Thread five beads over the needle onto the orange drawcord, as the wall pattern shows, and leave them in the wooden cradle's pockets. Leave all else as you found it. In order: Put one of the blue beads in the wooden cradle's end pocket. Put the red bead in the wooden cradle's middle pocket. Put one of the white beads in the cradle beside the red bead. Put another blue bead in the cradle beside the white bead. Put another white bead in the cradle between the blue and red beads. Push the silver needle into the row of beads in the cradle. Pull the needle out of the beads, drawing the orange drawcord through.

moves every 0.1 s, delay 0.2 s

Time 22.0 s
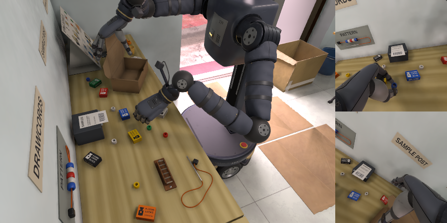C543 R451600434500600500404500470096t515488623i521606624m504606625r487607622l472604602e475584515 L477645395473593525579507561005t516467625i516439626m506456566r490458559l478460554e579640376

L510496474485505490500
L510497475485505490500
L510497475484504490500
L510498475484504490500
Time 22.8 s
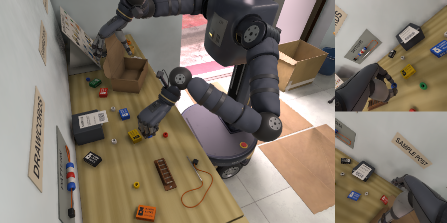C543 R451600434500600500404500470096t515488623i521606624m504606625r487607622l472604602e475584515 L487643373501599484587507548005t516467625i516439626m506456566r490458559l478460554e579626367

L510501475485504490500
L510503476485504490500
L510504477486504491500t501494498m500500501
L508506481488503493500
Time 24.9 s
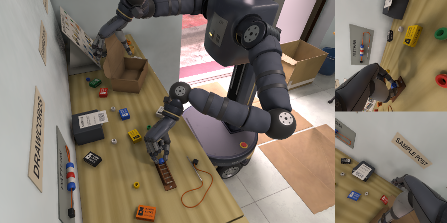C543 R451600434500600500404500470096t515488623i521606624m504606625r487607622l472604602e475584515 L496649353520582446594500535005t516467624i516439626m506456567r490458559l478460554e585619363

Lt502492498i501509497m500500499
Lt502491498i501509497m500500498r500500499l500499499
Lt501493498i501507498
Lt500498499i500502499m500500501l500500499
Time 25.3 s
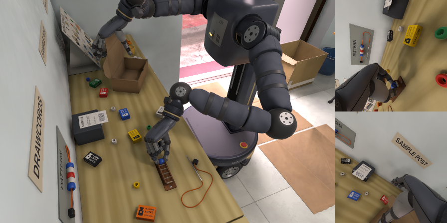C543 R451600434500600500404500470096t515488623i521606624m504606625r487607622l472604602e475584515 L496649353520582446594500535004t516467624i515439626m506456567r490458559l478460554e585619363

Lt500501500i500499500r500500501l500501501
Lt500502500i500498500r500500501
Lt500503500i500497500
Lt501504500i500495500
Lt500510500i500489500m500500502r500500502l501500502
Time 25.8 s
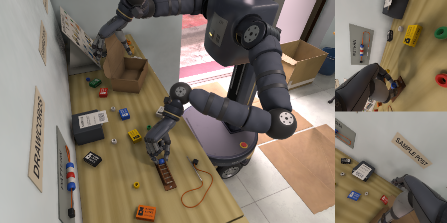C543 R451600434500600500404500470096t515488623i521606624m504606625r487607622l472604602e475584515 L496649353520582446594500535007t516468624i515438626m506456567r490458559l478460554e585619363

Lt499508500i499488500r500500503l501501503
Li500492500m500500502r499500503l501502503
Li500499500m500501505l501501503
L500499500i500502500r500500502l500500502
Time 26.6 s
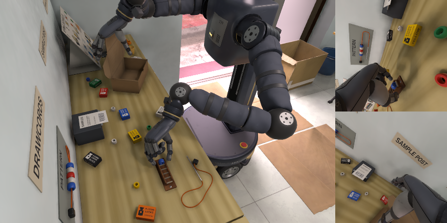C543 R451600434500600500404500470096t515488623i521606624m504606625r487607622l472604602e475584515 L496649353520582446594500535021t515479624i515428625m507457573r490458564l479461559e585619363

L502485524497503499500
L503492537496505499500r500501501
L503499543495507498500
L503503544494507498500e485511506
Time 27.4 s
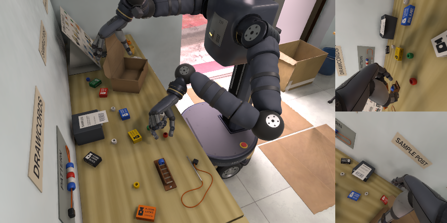C543 R451600434500600500404500470096t515488623i521606624m504606625r487607622l472604602e475584515 L498644376514575435597501523021t515479624i515428625m507457574r490460566l478461559e577624366

L501510510
L500506504499501500500
hold
hold
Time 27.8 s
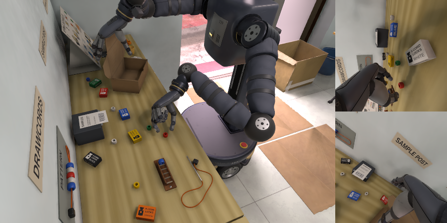C543 R451600434500600500404500470096t515488623i521606624m504606625r487607622l472604602e475584515 L499649386510571430599500515021t515479624i515428625m507457574r490460566l478461559e574629369

hold
L501504501t500495500i500505500
L502509502
L502511502t500495500i500505500
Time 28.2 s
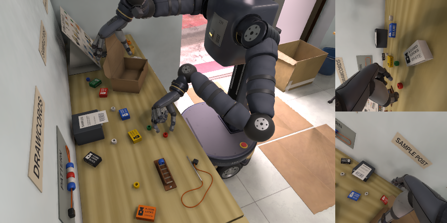C543 R451600434500600500404500470096t515488623i521606624m504606625r487607622l472604602e475584515 L499650386510570430599501515020t515478624i515429625m507457574r490460566l478461559e575629369

L501511501t500496500i500505500
L500508501t500496500i500505500
L500504500t500496500i500505500
L500502500t499496500i500506500
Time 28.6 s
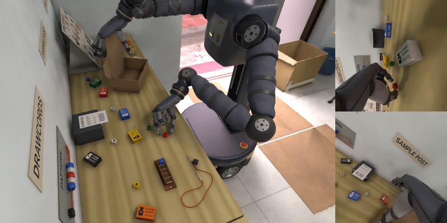C543 R451600434500600500404500470096t515488623i521606624m504606625r487607622l472604602e475584515 L499654386510571430599500515011t515472624i515435626m507457574r490460566l478461559e576630369

Lt500496500i501506500
Lt500495500i501506500
Lt501500500
Lt501496499i501506498m500500499
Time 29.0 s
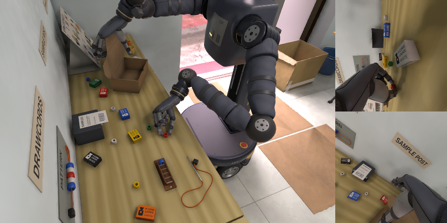C543 R451600434500600500404500470096t515488623i521606624m504606625r487607622l472604602e475584515 L499654386510570430599501515005t515468625i516440626m507457574r490460566l478461559e576631370

L500500500t501492497i502510496m500500497r500500497l501499498
Lt501488496i502511496
L500499500t501493498i501506498m500500497r500500497l501499497
L500498500t500496499m500500497r500500497l501500498
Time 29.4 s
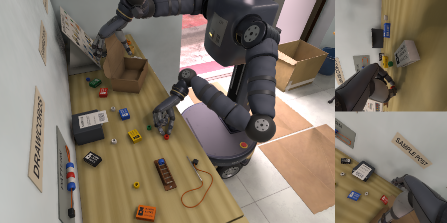C543 R451600434500600500404500470096t515488623i521606624m504606625r487607622l472604602e475584515 L499654386510571430599501515000t516463623i517448624m507457572r490460565l479461558e576631370

L500494500501500500500t500496499i500504499m500500497r500500497l500500498
L500490499503500500500t499501502i499499502m500500504r500500504l500501503
L500486495506499501500t499500502
L500485491510498503500t500499501i500501501
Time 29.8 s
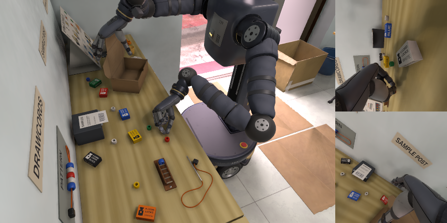C543 R451600434500600500404500470096t515488623i521606624m504606625r487607622l472604602e475584515 L499653386510571431599500515000t515461623i517449624m507457569r490460561l479460556e576630369

L501486485514498504500t500495500
L501491485513499504500t500497499i500503499
L500496491t501492498i501508498m500500498r500500498l500500499
Lt501495498i501506498m500500497r500500497l501500497
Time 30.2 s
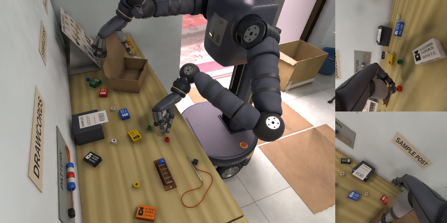C543 R451600434500600500404500470096t515488623i521606624m504606625r487607622l472604602e475584515 L499647381508583445598502518000t515460625i517448626m507457574r490460566l479461559e582623365

Lm500500497r500500497
Li501503499m500500498
Lt500502500i499495501m499500500r500499500l500500501
L500500500499500500500t500512500i498483502m500500502r500500502
L501501500497500499500t500517500i498477502m500500503l500500503
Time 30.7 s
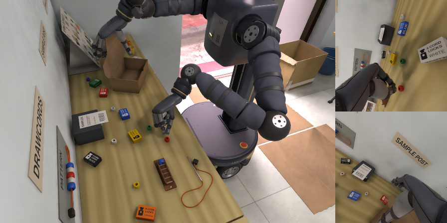C543 R451600434500600500404500470096t515488623i521606624m504606625r487607622l472604602e475584515 L499647381508584446598502518000t515462625i517451625m507457571r490460563l479461557e583623365

L501502500496501498500i498476501r500500502l500500502
L501503501494501498500t500508500i499486499
L501503500492501498500t500502500i500497498
L502503500491501498500
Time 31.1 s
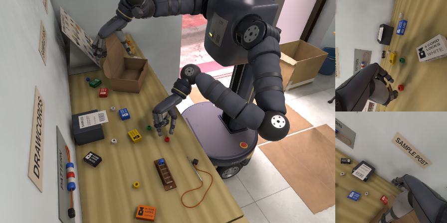C543 R451600434500600500404500470096t515488623i521606624m504606625r487607622l472604602e475584515 L499647381509582443599501517017t515476625i515432628m506457574r490460565l479461559e582623365

L502503500492500498500
L501502501494500498500
L500502501495501498500
L500501500
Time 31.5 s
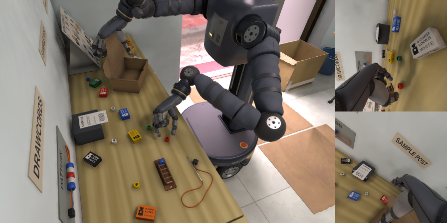C543 R451600434500600500404500470096t515488623i521606624m504606625r487607622l472604602e475584515 L500649380510574434599501516020t515478625i515429626m506457574r490460566l479461560e580625366

L501500500499500500500
hold
L500500500
hold
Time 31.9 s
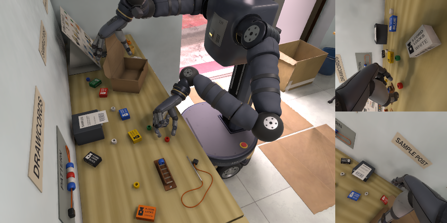C543 R451600434500600500404500470096t515488623i521606624m504606625r487607622l472604602e475584515 L500649380511571430599500515020t515478625i515429626m506457574r490460566l479461560e579626367

hold
L500504500t500493500i500505500
L501508499
L501511499t500494500i500506500
L501511500t500495500i500506500
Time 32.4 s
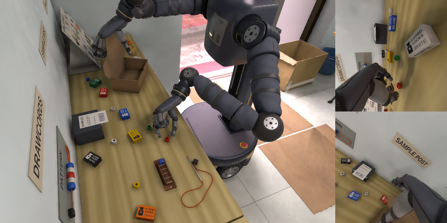C543 R451600434500600500404500470096t515488623i521606624m504606625r487607622l472604602e475584515 L500650380511571430599500515016t515475625i515431626m506457574r490460566l479461560e580626367

L500508501t500495500i500506500
L500504501t500495500i500506500
L500501500t500495500i500506500
Lt501497499i501504499
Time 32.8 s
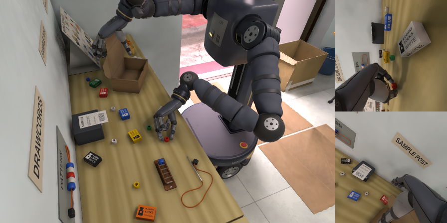C543 R451600434500600500404500470096t515488623i521606624m504606625r487607622l472604602e475584515 L500654380511571430599500515006t515468625i515438626m506457574r490460566l479461560e581627367

Lt501493497i501508497m500500499r500500499l500500499
Lt502488496i502511496m500500497r500500497l501500497
hold
Lm500500497r500500497
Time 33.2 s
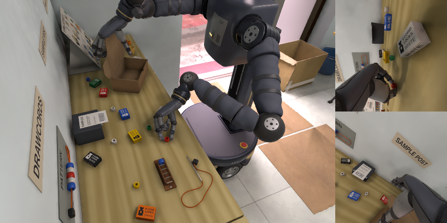C543 R451600434500600500404500470096t515488623i521606624m504606625r487607622l472604602e475584515 L500654380511571430599500515005t515468624i515440626m506457573r490460565l479461559e581627367

Lm500500497r500500497l501500497
Lm500500497
L500499500m500500497r500500497
L500495500501500500500m500500497r500500497l500500498
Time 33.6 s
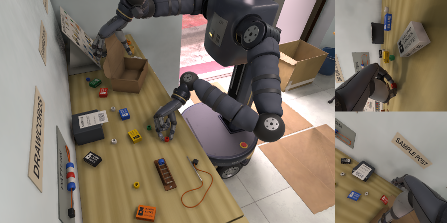C543 R451600434500600500404500470096t515488623i521606624m504606625r487607622l472604602e475584515 L500654380511571430599500515004t515467624i516440626m507456569r490460561l479461555e581627367

L500491499502500501500
L500487497506499502500m500500497r500499498l500499498
L500485494510498503500
L500486488513498503500
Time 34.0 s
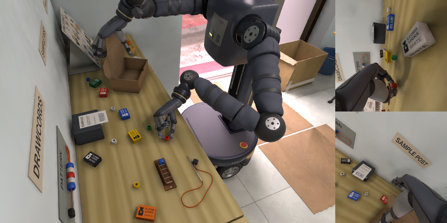C543 R451600434500600500404500470096t515488623i521606624m504606625r487607622l472604602e475584515 L500652380510573432599500515004t515467624i516440626m507456566r491460558l479461553e581626367

L500489484516498504500m500499498r499499499l500499499
L500491481517498505500
L500492480518498505500
L500493479518498505500r500499499l500499499
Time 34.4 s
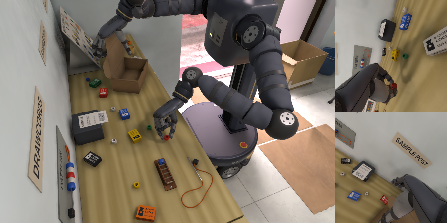C543 R451600434500600500404500470096t515488623i521606624m504606625r487607622l472604602e475584515 L500647375508586449598502519005t515467624i516440626m507456564r490459557l479460552e587619363

L500494479517498505500
L501496479517498505500e523463495
L501496480518498505500e521460496
L501496480518498505500
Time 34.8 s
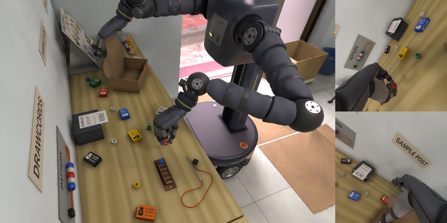C543 R451600434500600500404500470096t515488623i521606624m504606625r487607622l472604602e475584515 L500644366503597476597503523005t515467624i516440626m507455563r490458556l478458551e600603359

L500497479518497505500
L500498479518497505500
L500498479517498505500
L500499479517498505500
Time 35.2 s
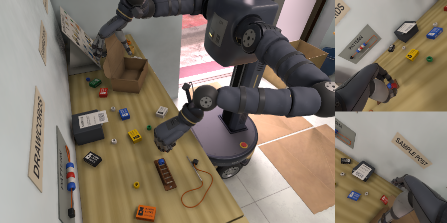C543 R451600434500600500404500470096t515488623i521606624m504606625r487607622l472604602e475585515 L500643359497600500596503527005t515467624i516440626m507455563r490458556l478458551e604591359

L500500479518497505500
L500500479518497505500
L500501480517498505500
L500503481517498505500
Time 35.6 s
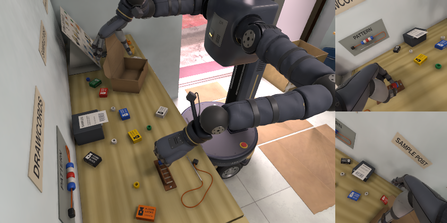C543 R451600434500600500404500470096t515488623i521606624m504606625r487607622l472604602e475585515 L499643349489595528595502532005t515467624i516440626m507455563r490458556l478458551e605587359

L500505483516498505500
L500507487513498504500
L500507492510499503500
L500505497506499501500
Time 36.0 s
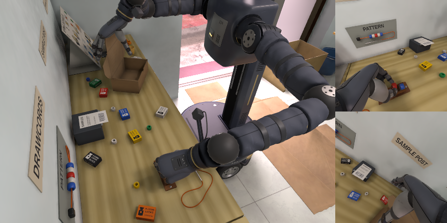C543 R451600434500600500404500470096t515488623i521606624m504606625r487607622l472604602e475585515 L499644343482586547594501535005t515467624i516440626m507455563r490458556l478458551e604594359

hold
L501501500501500500500
hold
hold
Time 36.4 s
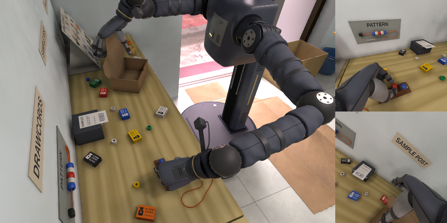C543 R451600434500600500404500470096t515488623i521606624m504606625r487607622l472604602e475585515 L499646342480582554593500536005t515467624i516440626m507455563r490458556l478458551e602600359

hold
L501502502
L501505502
L501507501
L501507500
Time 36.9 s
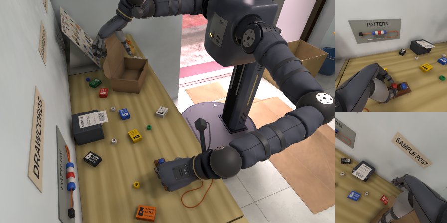C543 R451600434500600500404500470096t515488623i521606624m504606625r487607622l472604602e475585515 L499646342480582554593500536005t515467624i516440626m507455563r490458556l478458551e602600359

L500505500
L500502501
L500501501
L500501502
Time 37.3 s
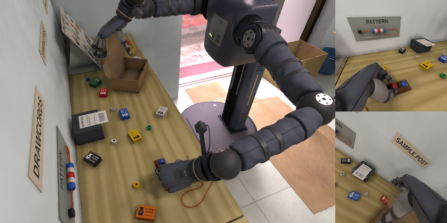C543 R451600434500600500404500470096t515488623i521606624m504606625r487607622l472604602e475585515 L499649342480582554593500536005t515467624i516440626m507455563r490458556l478458551e602601359

hold
L500501501
hold
hold
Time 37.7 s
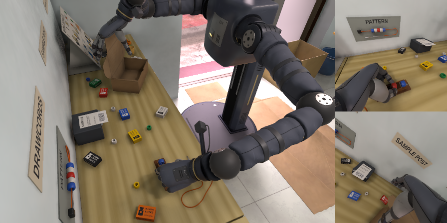C543 R451600434500600500404500470096t515488623i521606624m504606625r487607622l472604602e475585515 L499649343480582554593500536005t515467624i516440626m507455563r490458556l478458551e602601359

Lt501494499i501505499
Lt500499500i500501500
Lt500501500i500498500
Lt500502500i499497500
Lt500503500i499495500
Lt500507499i499491500m500500502r500501502l500501501
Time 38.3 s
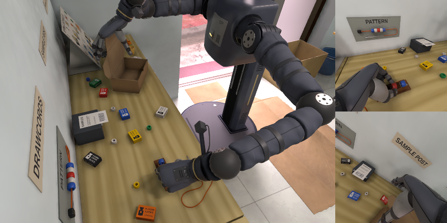C543 R451600434500600500404500470096t515488623i521606624m504606625r487607622l472604602e475585515 L499649343480582554593500536007t515469625i516439626m507455563r490458556l478458551e602601359

Lt500508500i499488500m500503504r500503503l500502505
Li500490500m500501507r500501506l500501504
Lt500503500i500497500m500500506l501502504
Lm500499506r500501503l501501504
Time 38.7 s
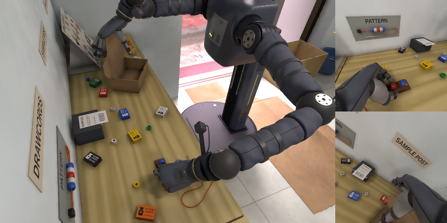C543 R451600434500600500404500470096t515488623i521606624m504606625r487607622l472604602e475585515 L499650343480582554593500536017t515475624i515431625m507456565r490459558l478460552e602601359

L500498500i500502500m499500505r500500502l501501504
L500495500r500500502
L496489503r500500502
L488483508r500500502
